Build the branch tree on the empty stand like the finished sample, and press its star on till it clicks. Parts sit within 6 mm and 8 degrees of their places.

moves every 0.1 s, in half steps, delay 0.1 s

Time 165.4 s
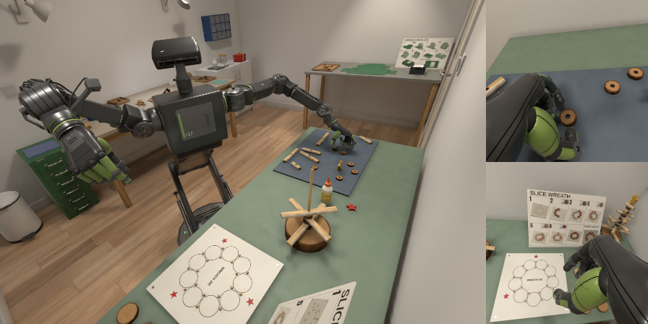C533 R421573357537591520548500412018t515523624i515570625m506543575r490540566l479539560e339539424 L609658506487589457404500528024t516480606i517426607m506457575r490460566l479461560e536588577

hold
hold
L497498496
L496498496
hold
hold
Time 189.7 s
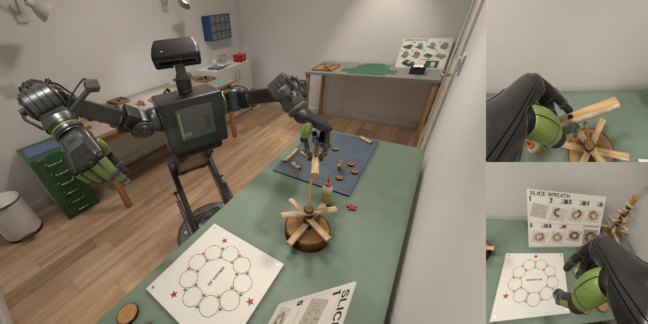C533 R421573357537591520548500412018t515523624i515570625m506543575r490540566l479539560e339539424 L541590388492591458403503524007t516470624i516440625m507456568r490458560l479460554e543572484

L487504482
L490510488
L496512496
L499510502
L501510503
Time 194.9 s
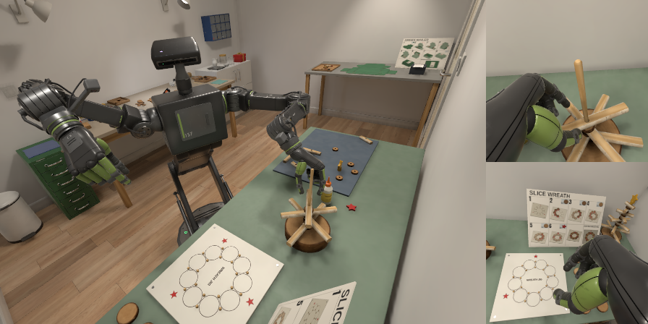C533 R421573357537591520548500412018t515523624i515570625m506543575r490540566l479539560e339539424 L540622391493591458403503524028t515482625i515422627m506456574r490460566l479461560e547586488

Lt500521497i501482497
hold
hold
hold
L507498517500502500500t500495501i500505501
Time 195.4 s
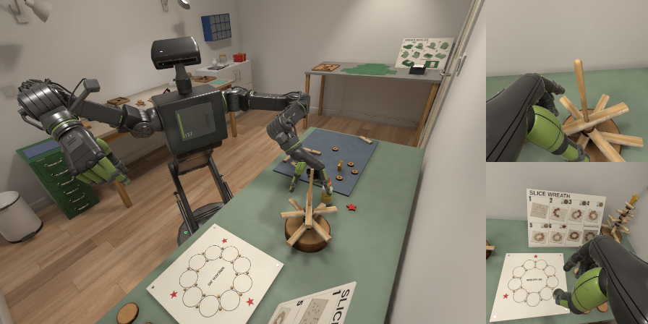C533 R421573357537591520548500412018t515523624i515570625m506543575r490540566l479539560e339539424 L540623391493591458403503524071t515512623i515396624m506456575r490460566l479461560e547586488

L517500538t500489501i500512501
L533506568499504502500t500486501i500511500
L545512592499506502500t500488497i500507498
L552518607499508502500t500489491i500509488
L552522609499508502500t501487483i501512482e524504626
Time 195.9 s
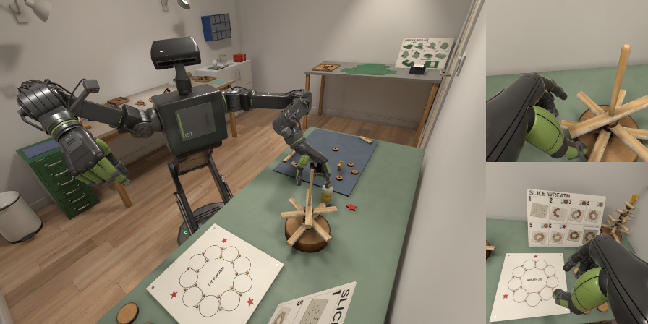C533 R420573357537591520548500412018t515523624i515570625m506543575r490540566l479539560e339539424 L546624403491590458404503526049t515497624i515410625m506456575r490460566l479461560e553588502

L552524609499508502500i501510485
L551524608500508500500t500494495i500502498
L550526610502508501500t499495499i500504500m500500498r500500499l500500499
L551524608499508502500t500498498i500503498m500501500r499500500l500501500
L552524609499508502500t500498497i500501497r500500501
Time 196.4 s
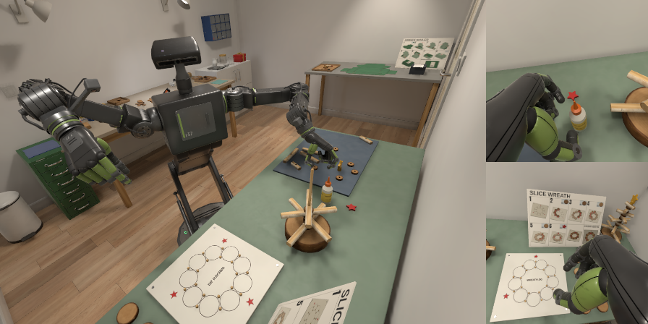C533 R421573357537591520548500412018t515523624i515570625m506543575r490540566l479539560e339539424 L560631433487590459406502534028t516483609i516423611m506456574r490460566l479461560e555589537

L552524609499508502500i500500499m500500501r500500501
L552524609499506502500t501497499i501505499m500500499r500500499l500500499
L551524608500506500500t501492498i502510497m500500497r500500497l500500498
L551524608502508501500t500500501i500499500m499500500r500499500l500499500e450484582
L551522608499508502500t500503501m500500501r500500501e450488569
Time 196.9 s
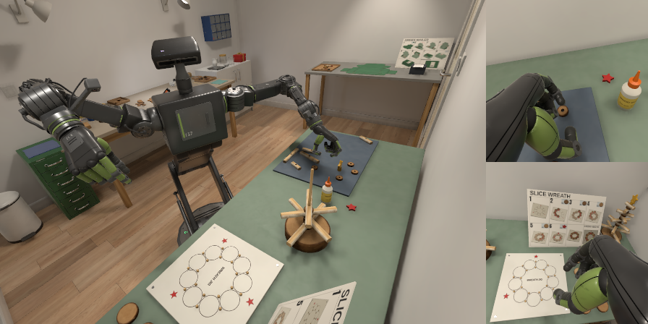C533 R421573357537591520548500412018t515523624i515570625m506543575r490540566l479539560e339539424 L574638462484590459408501540019t517478606i517431606m506457573r490460565l479461559e544586567

L552522607499508502500e452488559
L552524609500508500500e460490545
L552526609500508500500e462496539
L552524607500508500500e469508531
L551522604500508500500e477524524
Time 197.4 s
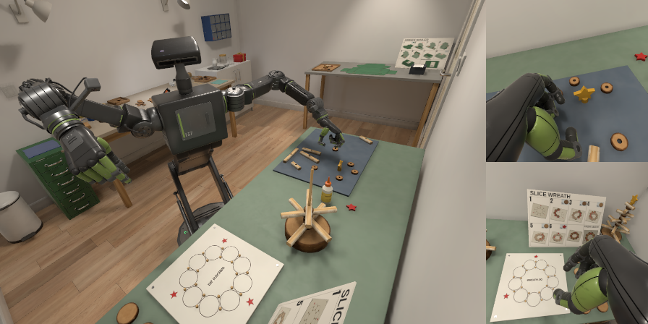C533 R421573357537591520548500412018t515523624i515570625m506543575r490540566l479539560e339539424 L588645492480589460411501546024t517480607i517426607m506457574r490460566l479461560e532583582

Re499498502 L550524601500508500500e482534518
L542532582500506500500
L532538556500506500500
L524538528
L514536507
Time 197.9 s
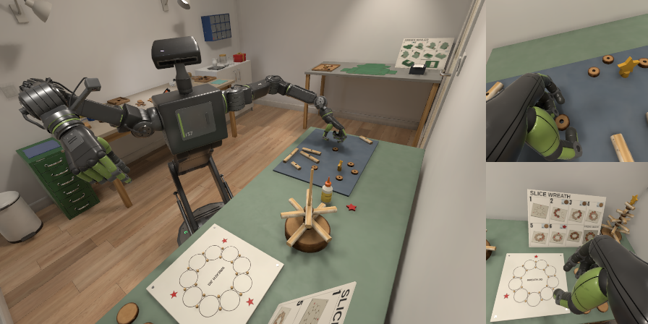C533 R421573358537591520548500412018t515523624i515570625m506543575r490540566l479539560e339539424 L600653516477589460414500551024t517480607i517426607m506457574r490460566l479461560e529591585

L505522498
hold
hold
hold
hold
L499498497
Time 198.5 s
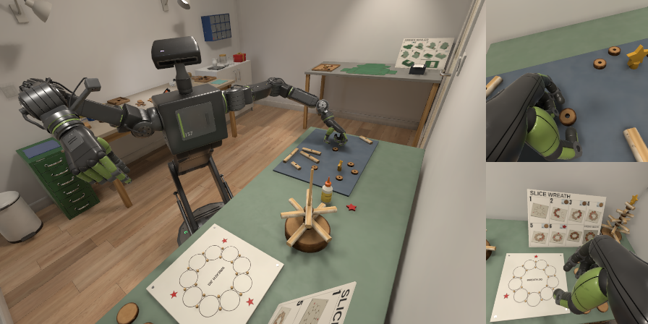C533 R421573357537591520548500412018t515523624i515570625m506543575r490540566l479539560e339539424 L602658517477589461414500552024t517480607i517426607m506457574r490460566l479461560e530593583

L498498495
hold
hold
hold
L504506497
L507516495
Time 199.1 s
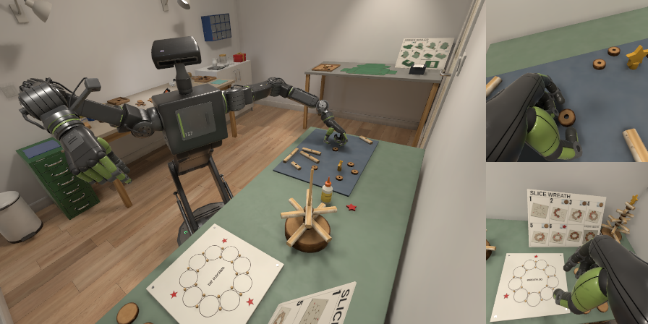C533 R421573357537591520548500412018t515523624i515570625m506543575r490540566l479539560e339539424 L602658516477589461414500552024t517480607i517426607m506457574r490460566l479461560e531592583

L508522493
L507524495
L504520497
L501514498
L498508499
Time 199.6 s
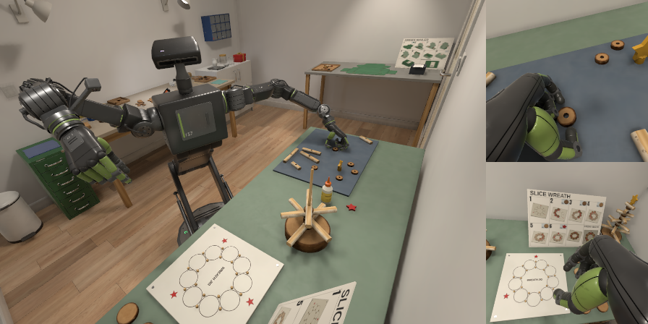C533 R421573357537591520548500412018t515523624i515570625m506543575r490540566l479539560e339539424 L604665515476589461414500552024t517480607i517426607m506457574r490460566l479461560e533594580

hold
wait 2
Lt500496500i500505500
hold
Li501505500
Lt500497500i501505500
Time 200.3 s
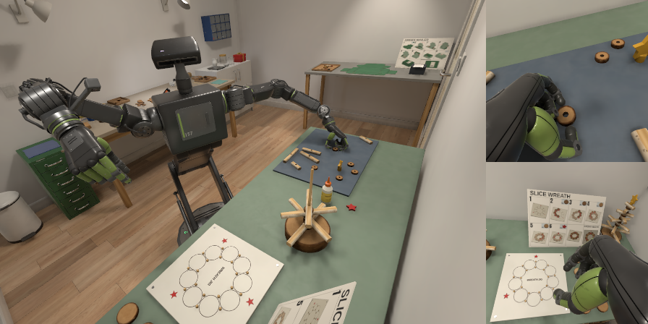C533 R421573357537591520548500412018t515523624i515570625m506543575r490540566l479539560e339539424 L603665515476589461414500552020t517478606i517430607m506457574r490460566l479461560e534594580

Li501505500
Lt499497500i500505500
Lt499500500i500501499
Li500500499m500500498r500500498l500500498
hold
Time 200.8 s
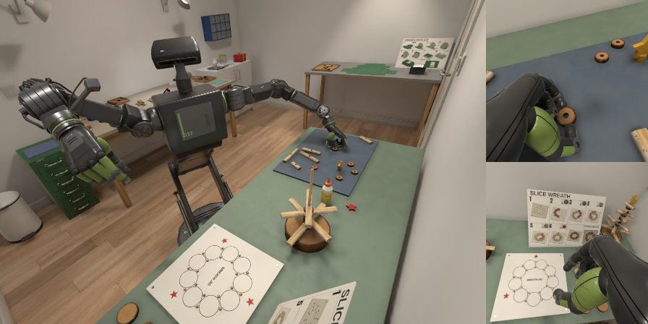C533 R421573357537591520548500412018t515523624i515570625m506543575r490540566l479539560e339539424 L603665515477589461414500552015t517476606i517434608m506457574r490460566l479461560e534594580

Lt499499500i500502500m500500497r500499498
Lr500499498l501500499
hold
hold
L500484500l500500499
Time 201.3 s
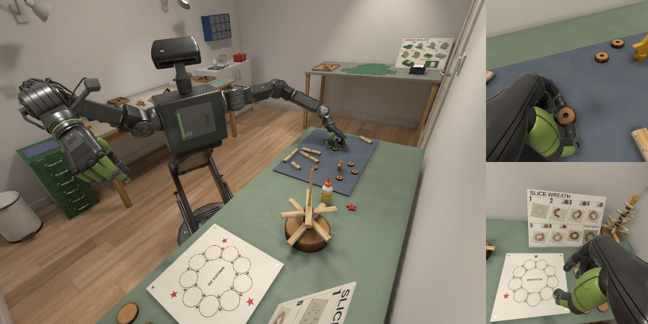C533 R421573357537591520548500412018t515523624i515570625m506543575r490540566l479539560e339539424 L603665515477589461414500552015t517476606i517434608m506457571r490459563l479461557e534594580

L498468499
L492456489
L484450474
L472448445
L460450419
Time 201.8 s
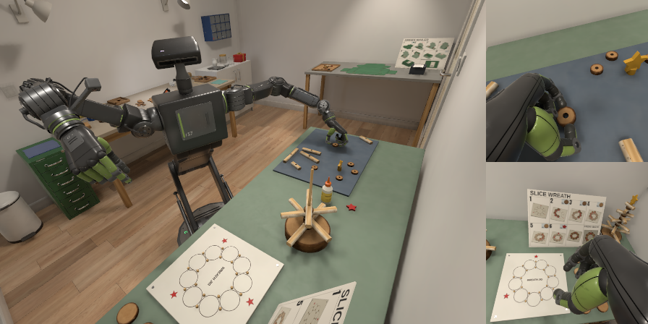C533 R421573357537591520548500412018t515523624i515570625m506543575r490540566l479539560e339539424 L602656512477589461414500551015t517476606i517434608m506457571r490459562l479460556e532591582

L453450402
L448448398
L448446395e520486479
L447444397e526500471
L447444397
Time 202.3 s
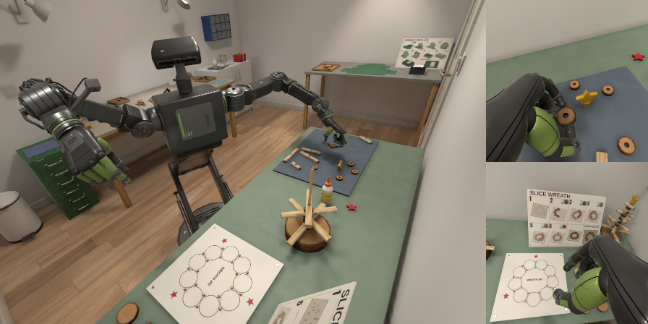C533 R421573357537591520548500412018t515523624i515570625m506543575r490540566l479539560e339539424 L589642485477589461415500552015t517476606i517434608m506457571r490459562l479460556e535584578

L448446398
L449448396
L449446396
L448444398
L448446398
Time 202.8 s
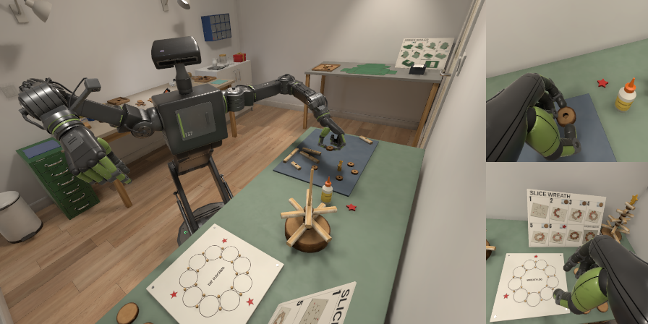C533 R421573357537591520548500412018t515523624i515570625m506543575r490540566l479539560e339539424 L575628457477589461414500552015t517476606i517434608m506457571r490459562l479460556e545586565

L448446398
L448446398
L448446398
Re499500502 L447446397e521484387
L448444400
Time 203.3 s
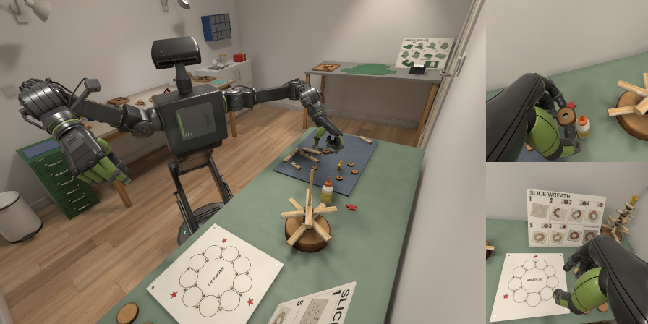C533 R421573357537591520548500412018t515523624i515570625m506543575r490540566l479539560e339539424 L562614429476589461414500552015t517476606i517434608m506457571r490459562l479460556e555587540

L448444400t501499500
L448446400
L448446400
L449448405e474466393
L454452414
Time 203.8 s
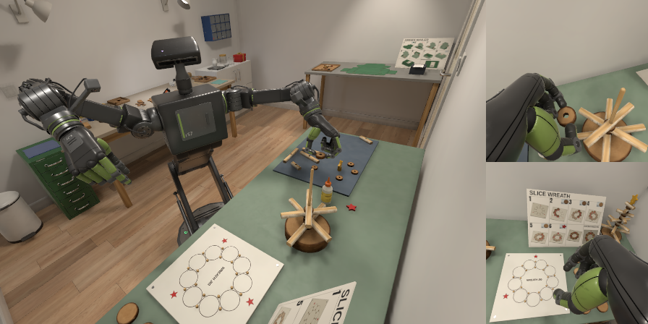C533 R421573357537591520548500412018t515523624i515570625m506543575r490540566l479539560e339539424 L548600401476589461415500552015t518476607i517434608m506457571r490459562l479460556e554581508

L467464436
L480476461
L490486484
hold
hold
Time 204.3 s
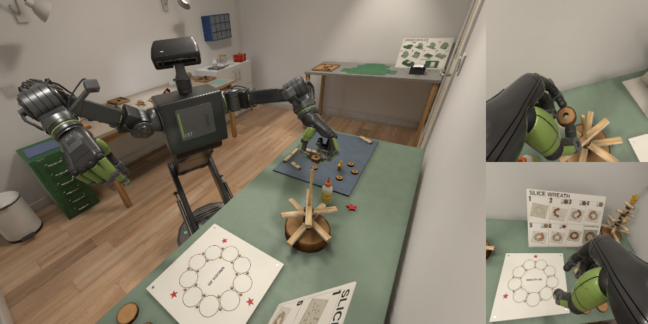C533 R421573357537591520548500412018t515523624i515570625m506543575r490540566l479539560e339539424 L541593388476589461414500552015t518476607i517434608m506457571r490459562l479460556e548575492

hold
L501500503
hold
hold
L502500505
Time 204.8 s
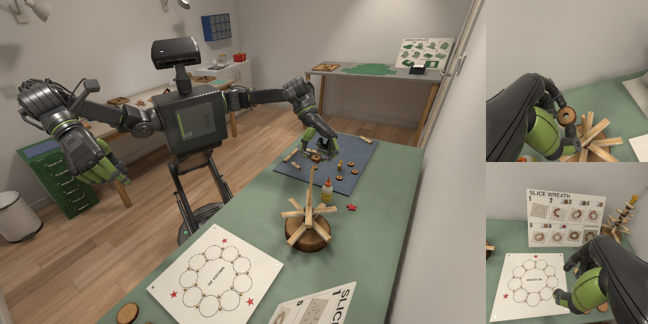C533 R421573357537591520548500412018t515523624i515570625m506543575r490540566l479539560e339539424 L542594389476589461414500552015t518476607i517434608m506457571r490459562l479460556e548575492

hold
hold
hold
L496500496
L489502486
L486504479
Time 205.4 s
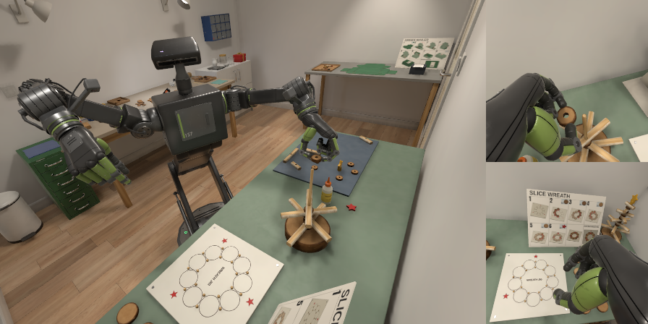C533 R421573357537591520548500412018t515523624i515570625m506543575r490540566l479539560e339539424 L542594388476589461414500552015t518476607i517434608m506457571r490459562l479460556e548575492

L486504479
L488506485
L491508491
L496510496500500500500
L500510500
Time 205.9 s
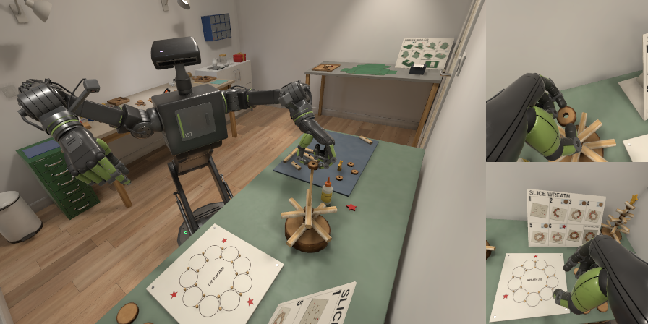C533 R421573357537591520548500412018t515523624i515570625m506543575r490540566l479539560e339539424 L538596383476589461414500552015t518476607i517434608m506457571r490459562l479460556e546576487

L501510503
L500508504
hold
L501500503
hold
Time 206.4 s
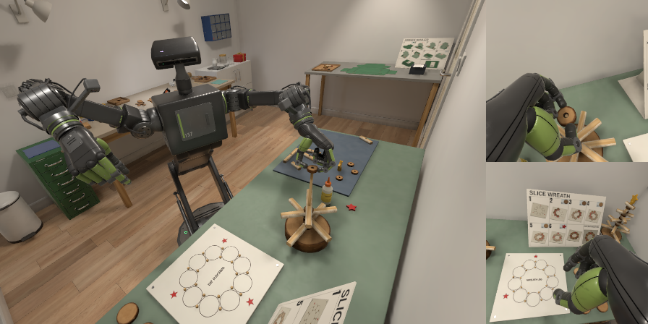C533 R421573357537591520548500412018t515523624i515570625m506543575r490540566l479539560e339539424 L538599383477589461414500552015t518476607i517434608m506457571r490459562l479460556e546577487

hold
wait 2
L501496503
hold
L499496502
hold
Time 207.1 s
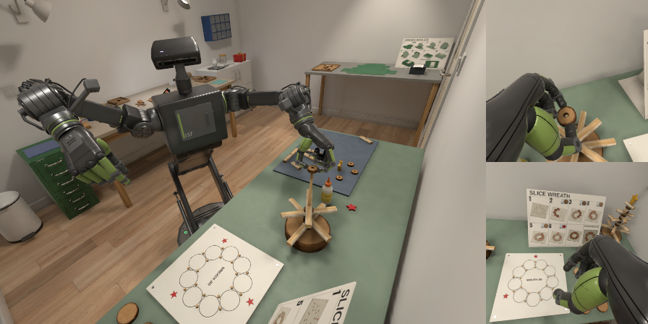C533 R421573357537591520548500412018t515523624i515570625m506543575r490540566l479539560e339539424 L538599383476589461414500552015t518476607i517434608m506457571r490459562l479460556e546577487

hold
hold
L500510504
L500526504
L501550503e505516507
L501568503
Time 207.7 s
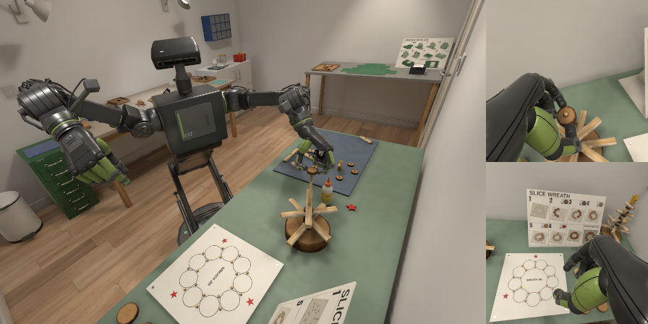C533 R421573357537591520548500412018t515523624i515570625m506543575r490540566l479539560e339539424 L538602383477589461414500552015t518475607i517434608m506457571r490459562l479460556e546579487

L501578503
L501578503
L499578502
L499574502
L499558502t498499499
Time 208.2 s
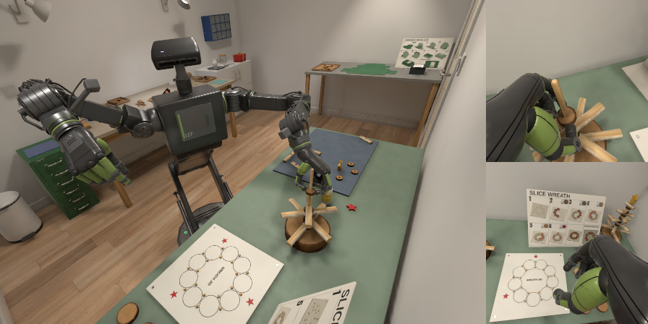C533 R421573357537591520548500412018t515523624i515570625m506543575r490540566l479539560e339539424 L538622383477589461414500552015t518476607i517434608m506457571r490459562l479460556e548588489

L501538503
L501518503e500500500
Le499496497
hold
hold
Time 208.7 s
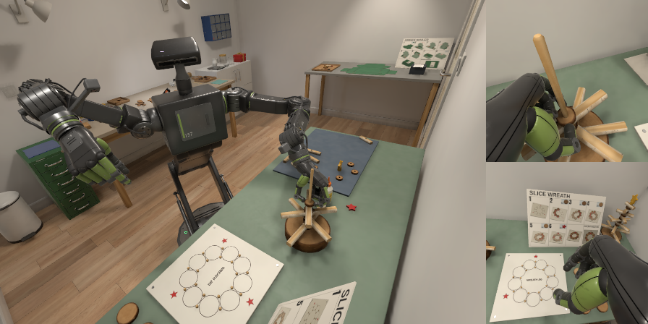C533 R421573357537591520548500412018t515523624i515570625m506543575r490540566l479539560e339539424 L538631383477589461414500552015t516475606i517434608m506457571r490459562l479460556e548591490

Lt501500500i500501500
Lt501500500
Lt500501500i500499500
Lt499503500i500497499
Lt498505500i499495499
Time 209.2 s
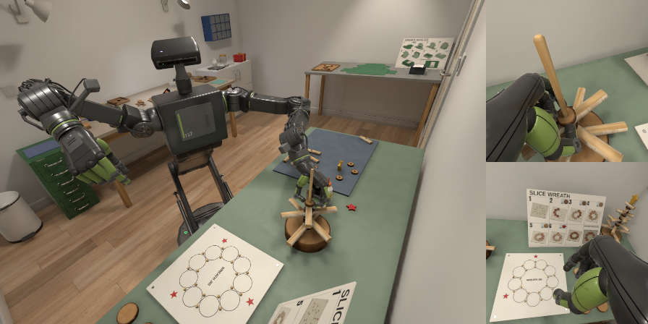C533 R421573357537591520548500412018t515523624i515570625m506543575r490540566l479539560e339539424 L538631383477589461414500552016t517476606i517433608m506457571r490459562l479460556e548591490

Lt499505500i499493500m500500502r500500502l500500501
Lt500502500m500500503l500500502
Li500498500r500500502
Lr500500502l500500502
Lm500500501
L501496503
L503488508
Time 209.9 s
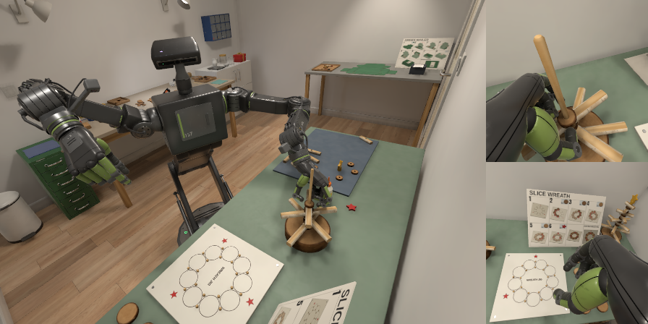C533 R421573357537591520548500412018t515523624i515570625m506543575r490540566l479539560e339539424 L538631383477589461414500552024t516481606i517426608m506457574r490459566l478461559e548591490

L506478514
L511464519
L515456523
L512462522
L509472518
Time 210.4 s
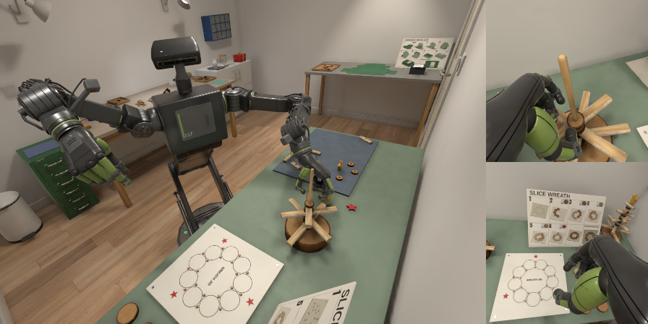C533 R421573357537591520548500412018t515523624i515570625m506543575r490540566l479539560e339539424 L540625386477589461414500552024t516481606i517426608m506457574r490459566l478461559e549589493

hold
L503494504
hold
L499498502
hold
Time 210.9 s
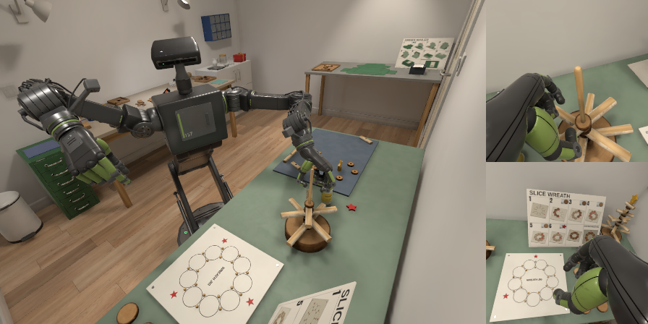C533 R421573357537591520548500412018t515523624i515570625m506543575r490540566l479539560e339539424 L541621388477589461414500552024t516481606i517426608m506457574r490459566l478461559e550588495

Lt501501504i499497506
Lt502509513i498487514
Lt500520516i498476515
Lt499527511i500475508
Lt499521504
Lt499511500i501494500
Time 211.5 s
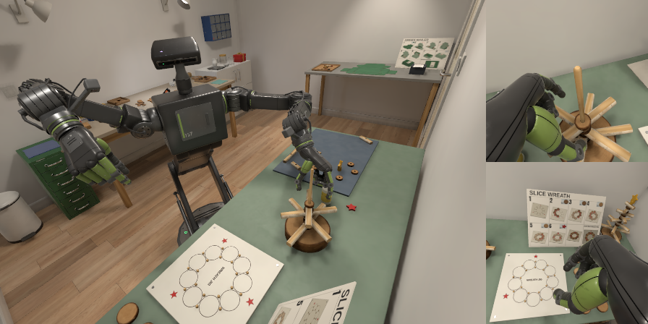C533 R421573357537591520548500412018t515523624i515570625m506543575r490540566l479539560e339539424 L541622388477589461414500552057t517501623i514400624m506457574r490459566l478461559e550588495

Lt499504499
hold
L500496504t499494501i500505501
L504496518t500485501i500512501
L509498536t500486501i500512500
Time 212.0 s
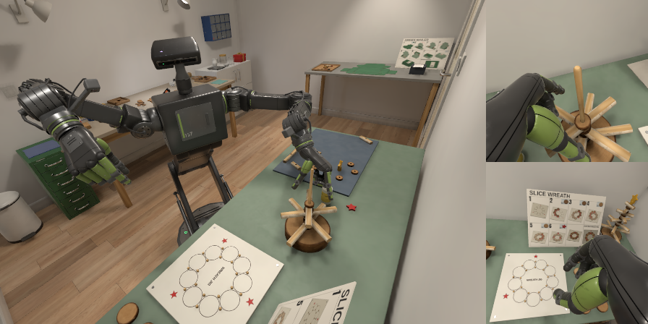C533 R421573357537591520548500412018t515523624i515570625m506543575r490540566l479539560e339539424 L541622389477589461414500552069t515511623i515398625m506457574r490459566l478461559e550588495

L518500567500502500500i500508499
L524498595i500510499e526496591
L530498614501502498500t500496498i500513500e524492613
L529498620501504498500t500489500i500513500
L527502624t500488500i500512500
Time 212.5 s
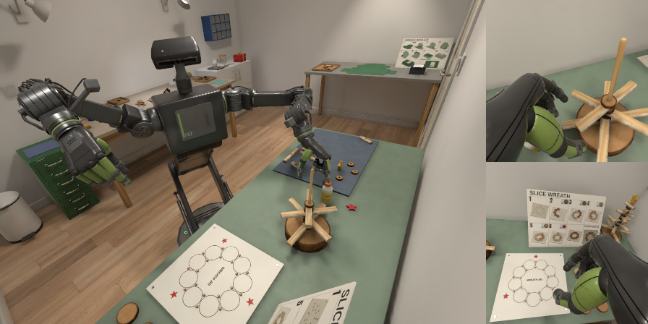C533 R421573357537591520548500412018t515523624i515570625m506543575r490540566l479539560e339539424 L546621408477589461415501553043t515496624i515418625m506457574r490459566l478461559e555587514

L524504622502504501500t500489500i500505500
L518508623t500491500i500504500
L514512623t500499500i500504500
L508516623501504498500t501488498i502516497m500500498r500500498l501500498
L501520622t500497499i500503499m500499500r500501500l501500500
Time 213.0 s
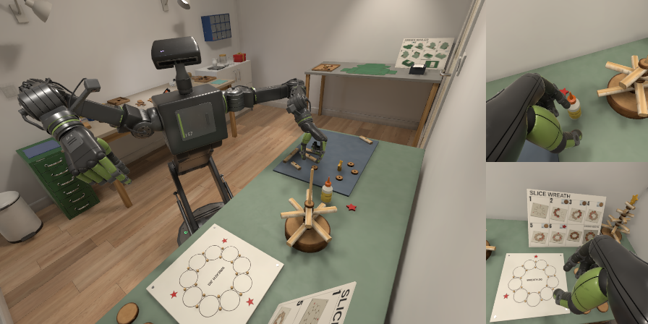C533 R421573357537591520548500412018t515523624i515570625m506543575r490540566l479539560e339539424 L552623441477589462416501554022t515481624i515430625m506457574r490459566l478461559e552587549

L495526621503504499500t501485497i501510497m500500498r500500499l500500499
L489532620t499502501i498492502m500500501r500500501l500500501e420488619
L482536616500504500500i499492502e407490610
L480538611
L475540611502502501500
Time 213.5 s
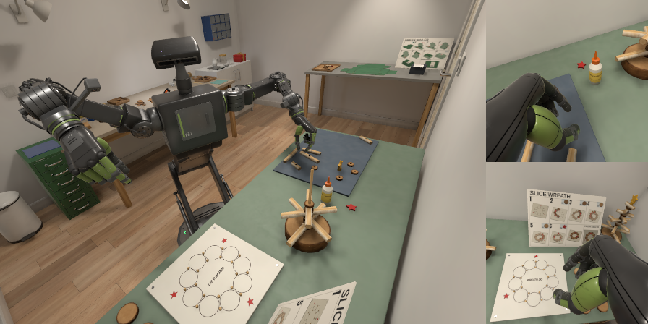C533 R421573357537591520548500412018t515523624i515570625m506543575r490540566l479539560e339539424 L550631473477590463418502557014t515474624i515433625m506457574r490460566l479461559e533584581

L474542610503504499500e388470571
L473542607
L476542602
L485546580500502500500
L494550551e471490508
